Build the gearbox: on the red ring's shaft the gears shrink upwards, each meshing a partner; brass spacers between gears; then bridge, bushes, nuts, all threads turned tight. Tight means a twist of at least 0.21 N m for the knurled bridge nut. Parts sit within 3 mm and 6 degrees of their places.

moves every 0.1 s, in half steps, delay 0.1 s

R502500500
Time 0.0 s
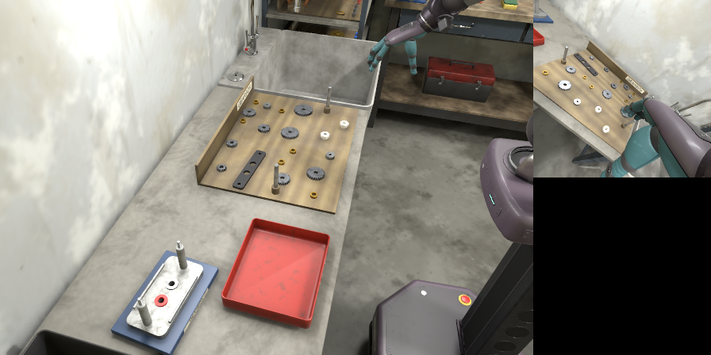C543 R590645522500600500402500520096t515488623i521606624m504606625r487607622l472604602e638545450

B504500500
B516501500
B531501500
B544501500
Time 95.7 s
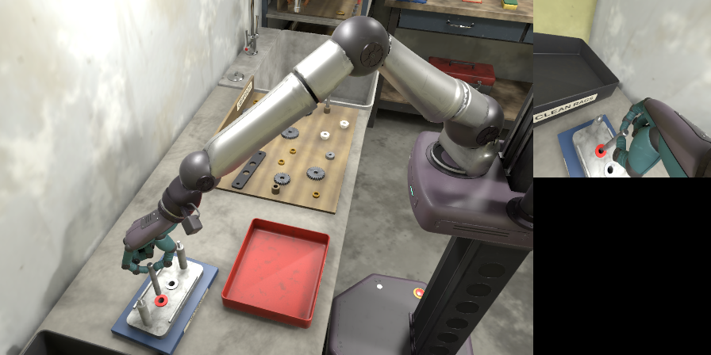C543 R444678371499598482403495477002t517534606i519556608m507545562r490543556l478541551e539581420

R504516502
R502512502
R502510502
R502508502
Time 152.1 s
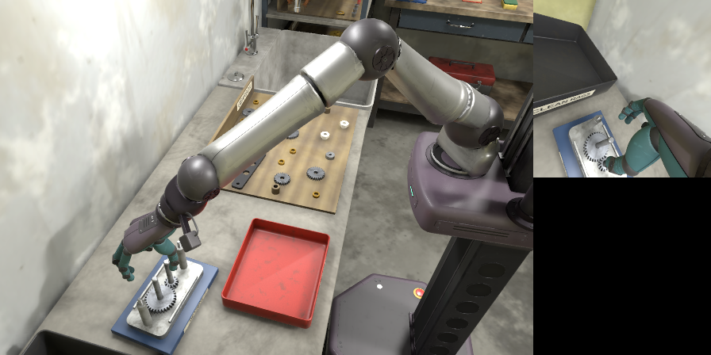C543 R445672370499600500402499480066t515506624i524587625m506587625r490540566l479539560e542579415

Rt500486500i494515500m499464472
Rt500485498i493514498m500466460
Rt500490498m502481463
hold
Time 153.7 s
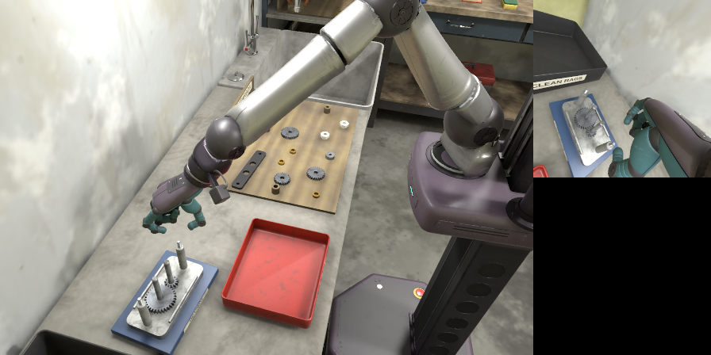C543 R458667394499600497402499479025t516519607i516573608m506544574r490540566l479539560e552565432

R566510614496498498500t501504499i501497500m500499500r500501500l500500499
R566514614496498496500t501503499m500500501r500500501l500500501
R566518614494498496500t501502500m500500501r500500501l500500501
R566520614t500498500i500499500
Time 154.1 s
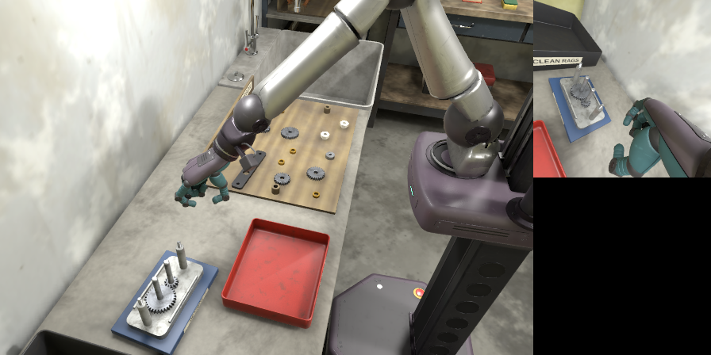C543 R470669415501600494403500478020t517522607i517570608m506543574r490540566l479539560e559560449

R563522612496498498500t500502499i500496498m500500498r500500498l500500499
R563522610496498498500t500502500i499500500m500500499r500500499l501500500
R563526612494498498500t500503499i500498499
R563528612494498498500t500501500i500502500m500500501r500500501l500500501
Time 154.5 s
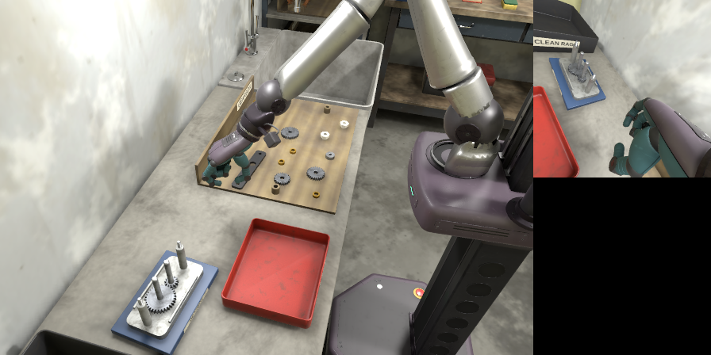C543 R481674435502600491403500476017t517524606i517569607m506543573r490540565l479539559e567562469

R563530612494498498500i500501500
R563530612e570550624
R563534612496498498500e578558619
R563536610496498498500
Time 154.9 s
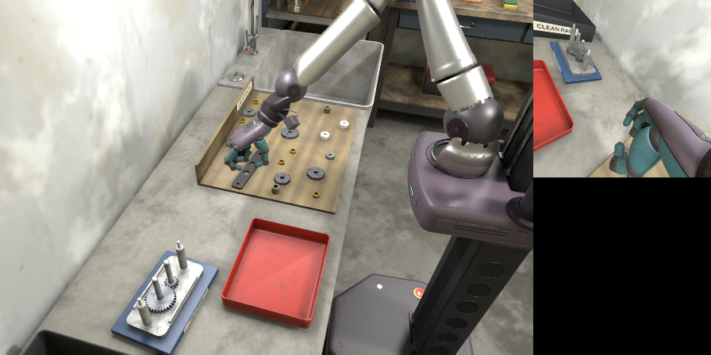C543 R492680455503599488403500475017t517524606i517569607m506543574r490540566l479539560e579570492

R563540608494498498500
R561542606
R561544604496500498500
R556546597496500498500
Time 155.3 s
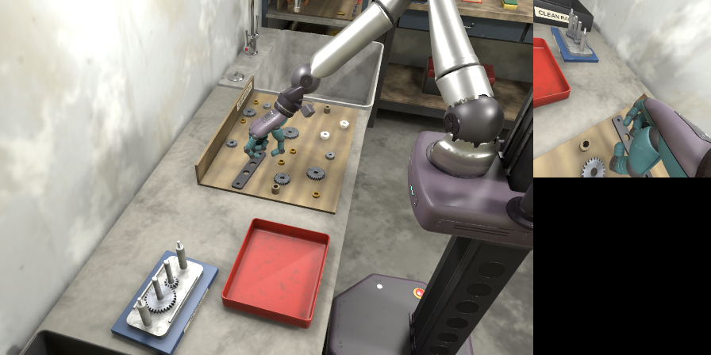C543 R503687474504599485403500474017t517524606i517569607m506543574r490540566l479539560e595583508

R550548587496498498500
R541550572
R534548556
R524542536
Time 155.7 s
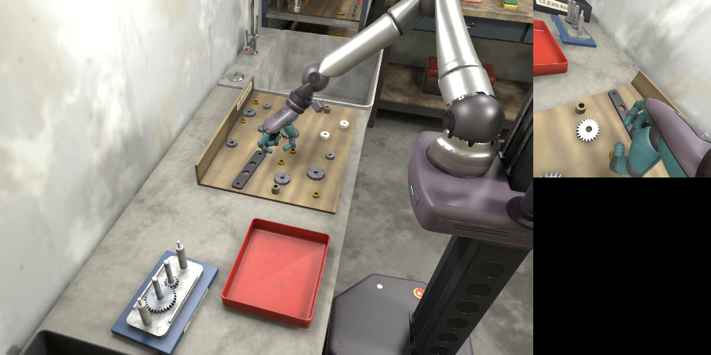C543 R511696488504598483404500473017t517524606i517569607m506543574r490540566l479539560e606595516

R516536523
R509524507
hold
R502500500500500500500
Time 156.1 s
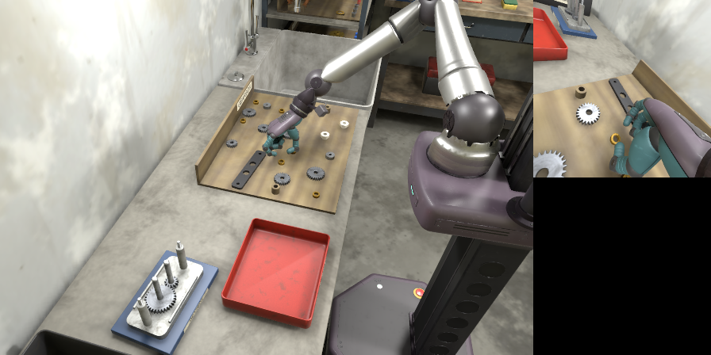C543 R513701491505599483404500474017t517524606i517569607m506543574r490540566l479539560e608600518

R500498498
hold
hold
R502504498
R502510498
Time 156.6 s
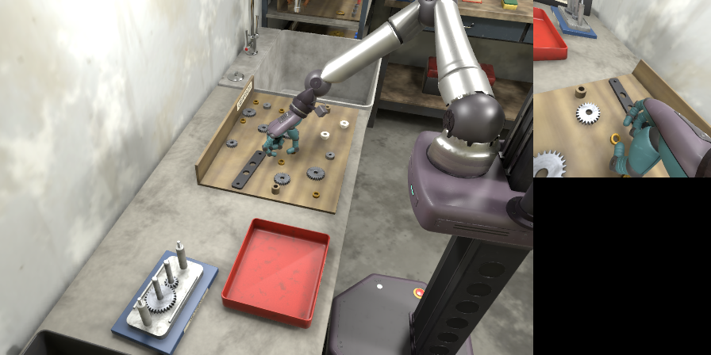C543 R513702491505598483404500473017t517524606i517569607m506543574r490540566l479539560e607600518

R502522498
R502532498
R502532498
R502526498
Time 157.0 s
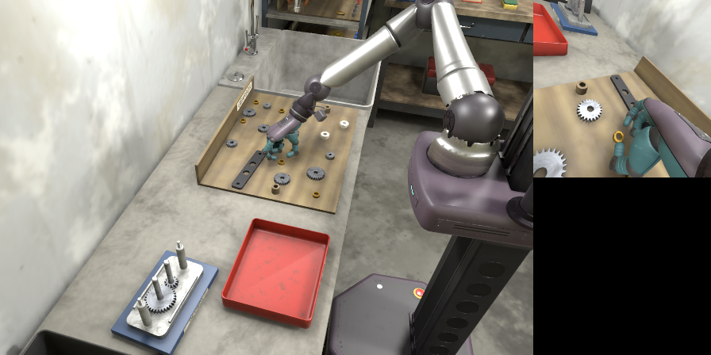C543 R513707491505598483404500473017t517524606i517569607m506543574r490540566l479539560e606603519

R502516498
R502510500
R502504500
hold
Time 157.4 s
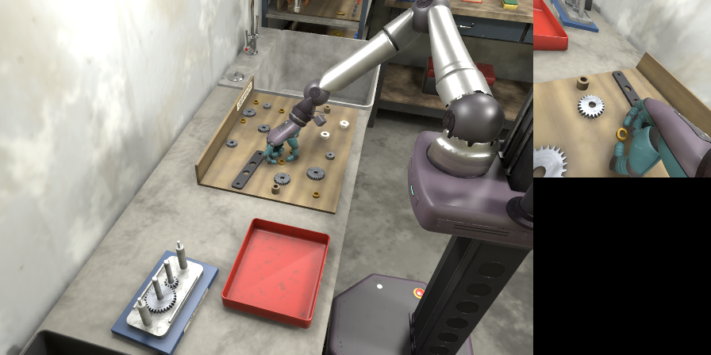C543 R513709492505598483404500473017t517524606i517569607m506543574r490540566l479539560e605605520

R502500498
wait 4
R500498496
R500500494
hold
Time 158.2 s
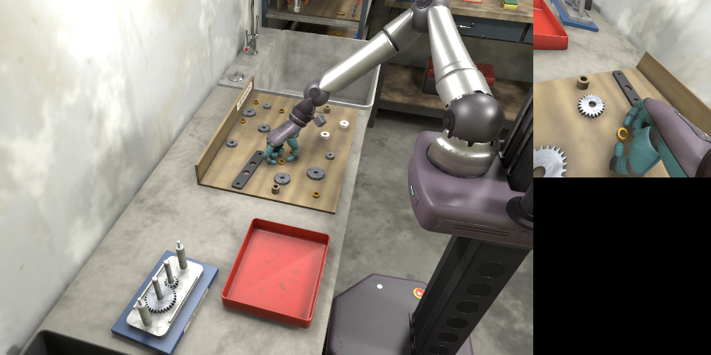C543 R512709491505598483404500473017t517524606i517569607m506543574r490540566l479539560e605605520

hold
R502498498
hold
Rt501504500i501496500
Rt501505500
Ri500496500
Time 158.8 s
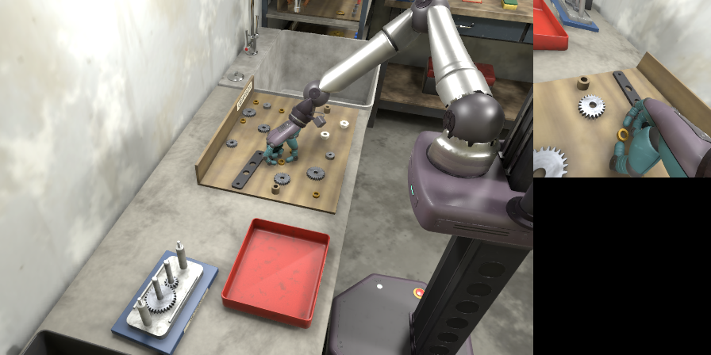C543 R512709491505598483404500473013t517527606i518566607m506543574r490540566l479539560e605605520

Ri500496500
Rt500501500i500496500
Rt500502500i501496500
Rt500503500i501495500
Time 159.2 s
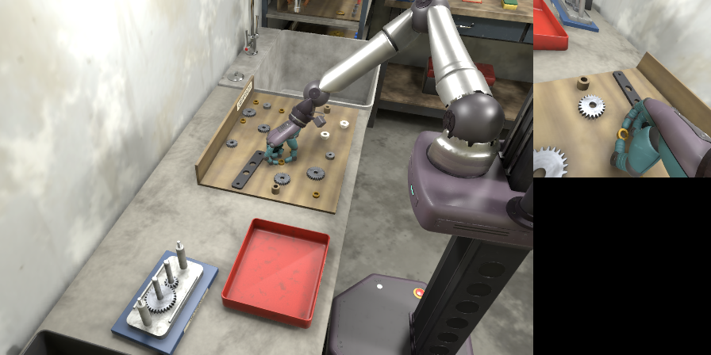C543 R512709491505598483404500473009t518530606i518562608m506543574r490540566l479539560e605605520

Rt500500499i500499500
Rt500502498i500498498m500500498r500500498l500500498
R504500500t500504498i500497498m500500497r500500497l501500497
Rm500500497r500500497
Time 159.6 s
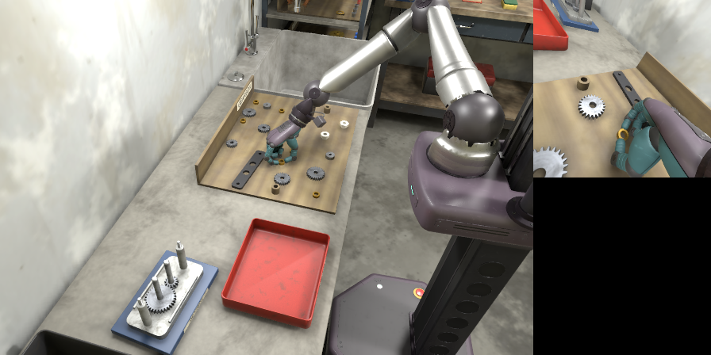C543 R513709491505598483404500473007t517531606i518562607m506543572r490540564l479539558e605605520

R502492498i501495498m500500497r500500497l501501497
R502486498m500500497r500500497
R502476498m500500497r500500497l500500498
R502468498m500500497r500500497l500500498
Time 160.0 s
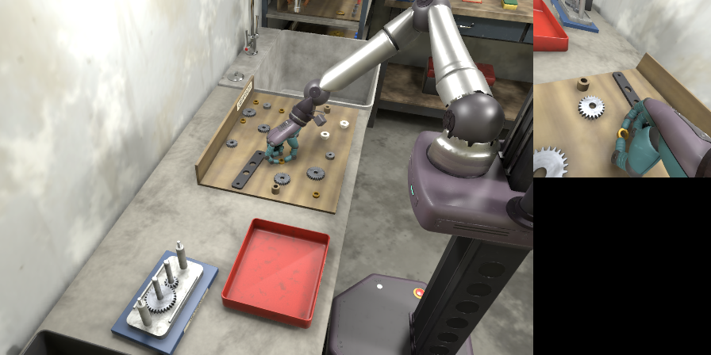C543 R513708491505598483404500473007t518531606i518562608m506544568r490540561l479540555e606603519

R502460498
R500456498m500500497r500501497l500501498
R502466498
R502482498
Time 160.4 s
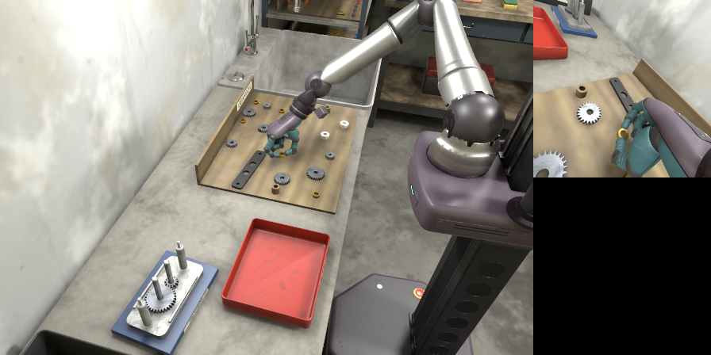C543 R513701491505598483404500474007t518531606i518562608m506544565r490541558l479541553e607599518

Rm500501498r500501499l500501498
hold
hold
R495480488t501503499r499501499
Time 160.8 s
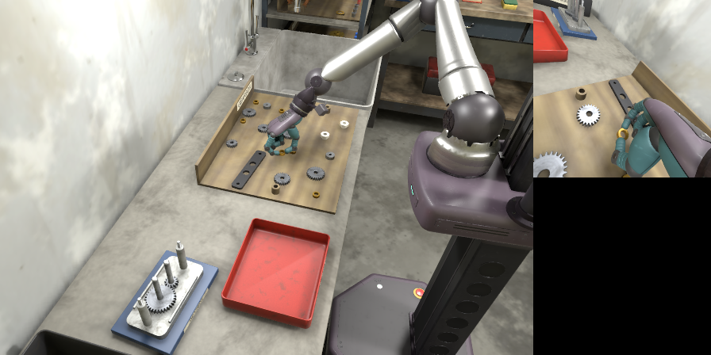C543 R513700491505598483404500474007t518531606i518562608m506545563r490542557l478542551e608598518

R488460477e493472488
R475446456e477456479
R466444436e458446473
R452444415e437436462
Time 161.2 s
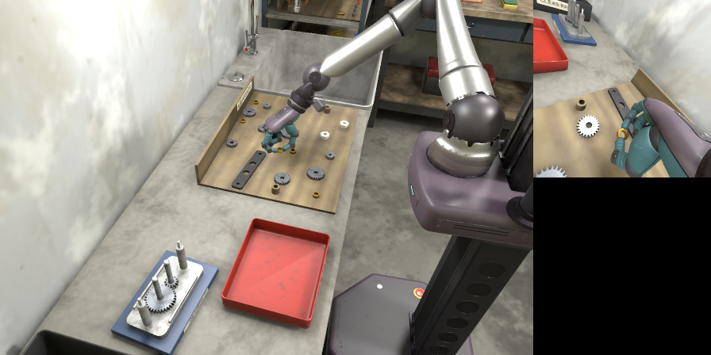C543 R509692485505598483404500474007t518531606i518562608m506545563r490542556l478542551e604591514

R445448401500502500500e423432451
R439452394
R439456390
R439458388
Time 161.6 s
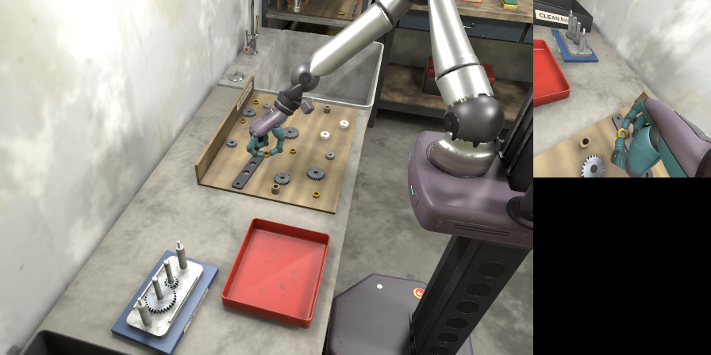C543 R498683466505598483403500474007t518531606i518562608m506545563r490542556l478542551e589579504

R439462388
R437464388
R437466388
R437470388
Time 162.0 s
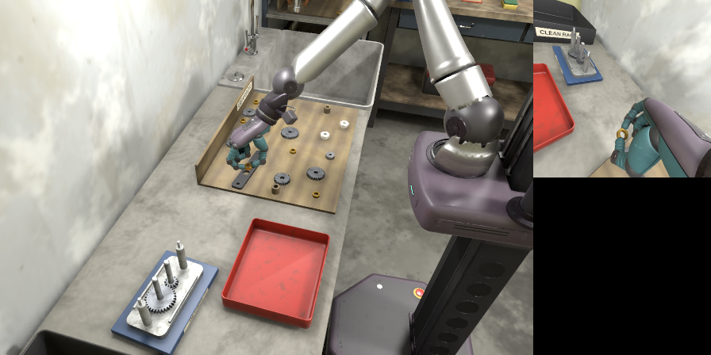C543 R486677446505598483403500474007t518531606i518562608m506545563r490542556l478542551e573571489

R437472388
R435474388500502502500
R435474388
R437476388
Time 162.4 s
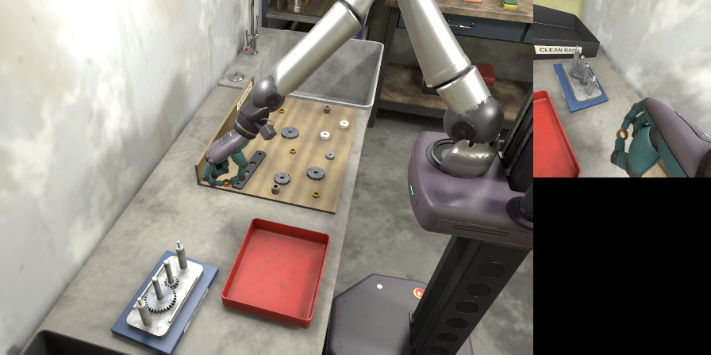C543 R474673425504598483403500475007t518531606i518562608m506545563r490542556l478542551e561567472

R437478388
R437482388
R436486386e446522413
R436490386500502500500
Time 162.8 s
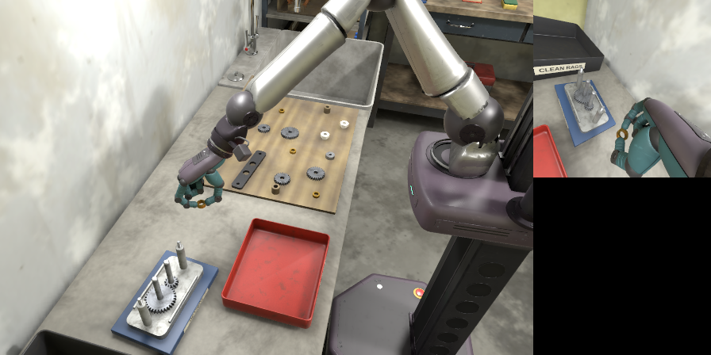C543 R462669404504598483403500475007t518531606i518562608m506545563r490542556l478542551e551568455

R437494388
R439498394
R444504403
R453512417
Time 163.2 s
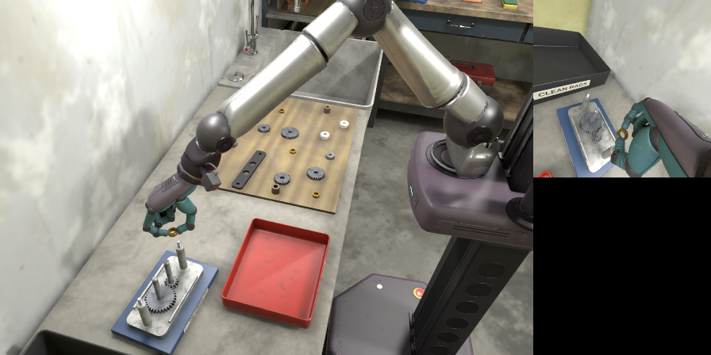C543 R450669384505598483403501476007t518531606i518562608m506545563r490542556l478542551e542575440

R464518432
R475524454
R486528473
R493520488
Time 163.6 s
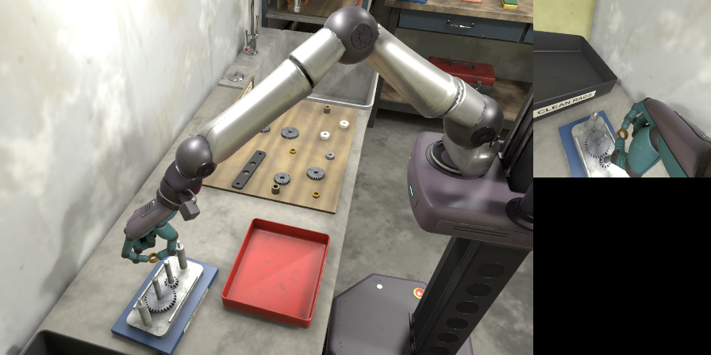C543 R444674374505599483403501476007t518531606i518562608m506545563r490542556l478542551e537583432

hold
hold
hold
Rt499503498r500501500
hold
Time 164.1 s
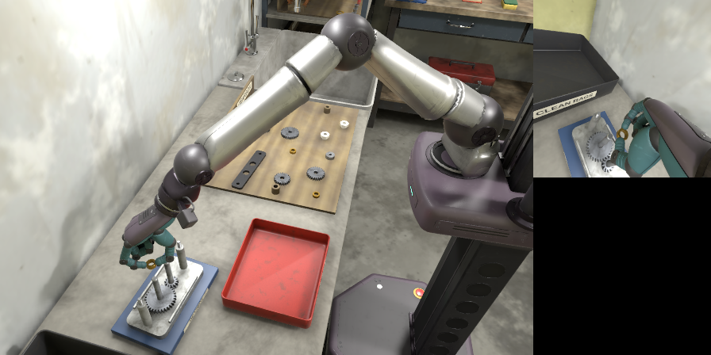C543 R444675374504598483403500476007t518531606i518562608m506545563r490542556l478542551e536584431

R502498504
R502498506
hold
R504496504
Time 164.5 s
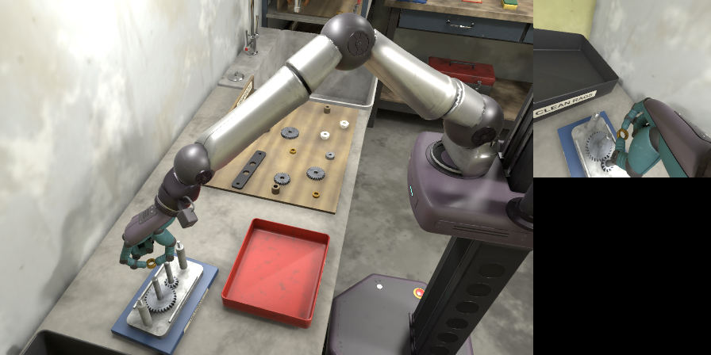C543 R444675374504599483403500476007t518531606i518562608m506545563r490543556l478542551e536584431

hold
hold
R502498502
R504502494
R507506478
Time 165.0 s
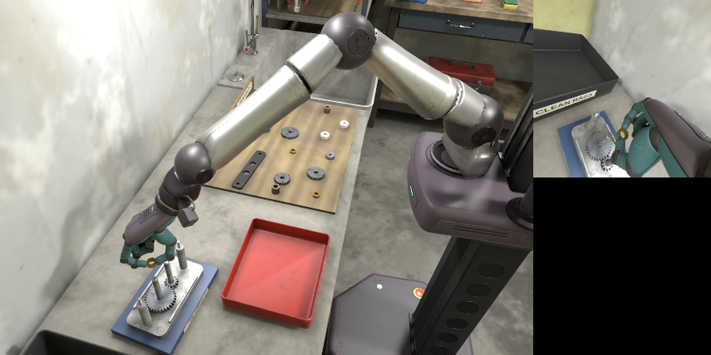C543 R444675374504598483403500476007t518531606i518562608m506545563r490543556l478542551e537583431

R510514473
R507518482
R506520494
R502518502
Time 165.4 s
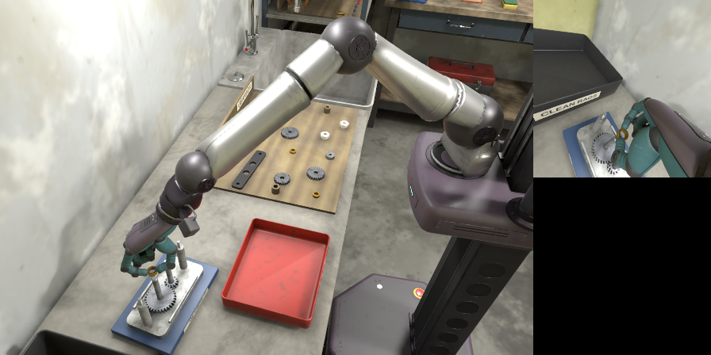C543 R445678370504599483403500476007t518531606i518562608m506545563r490543556l478542551e536585428

R502516502
R502514502
R502512502
R504512502
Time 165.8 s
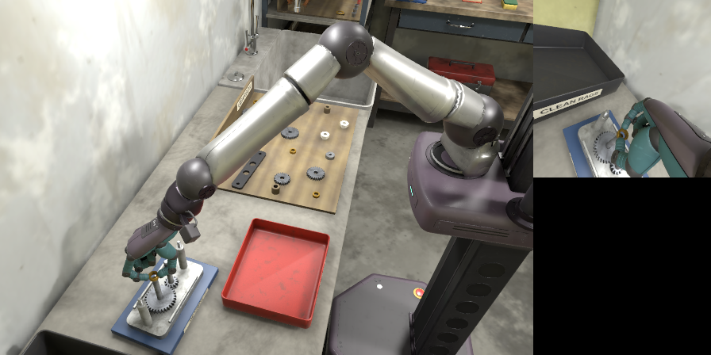C543 R445681370504598483403500476007t518531606i518562608m506545563r490543556l478542551e535586428

R504524502
R504544502
R502558502
R502560502
